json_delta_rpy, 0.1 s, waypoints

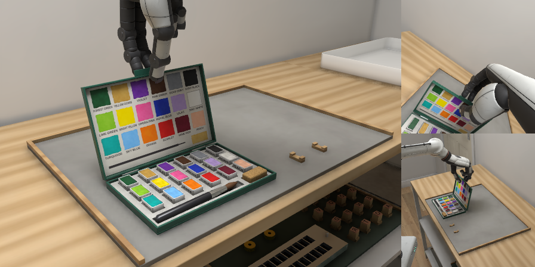R 462 424 179, 7 4 -100, 90 44 8, 19, tips 22 45 177, 33 86 177, 9 85 177, -14 57 94, -30 55 85. Base. Camera -175 458 339, 90 -17 -41, -19 -98 -1

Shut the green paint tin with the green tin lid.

{"arm": {"position": {"x": -37.3, "y": -18.5, "z": 6.2}, "rotation": {"roll": 1.4, "pitch": -3.6, "yaw": -7.5}, "grip": 0.18, "thumb": {"thumb_x": 0.0, "thumb_y": -2.0, "thumb_z": 0.0}, "index": {"index_x": 0.5, "index_y": 3.3, "index_z": 0.6}, "middle": {"middle_x": -0.3, "middle_y": 4.5, "middle_z": 0.8}, "ring": {"ring_x": -0.3, "ring_y": 1.6, "ring_z": -1.7}, "little": {"little_x": 0.4, "little_y": 0.0, "little_z": 0.1}}, "base": {"forward": 0.0, "left": 0.3, "turn_left": 0.0}}
